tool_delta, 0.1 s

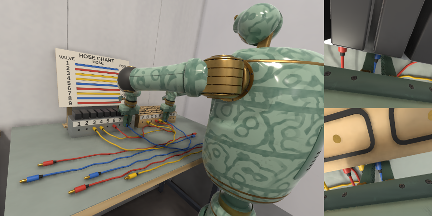R 69 332 1081, -10 99 12, 75 -1 66, 15. L -163 330 879, -10 99 11, 75 0 66, 15. Base. Camera 378, 3 23 97, 99 -15 0

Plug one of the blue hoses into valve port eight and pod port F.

R510500501500501500485 L509500502500502500486 B500500500
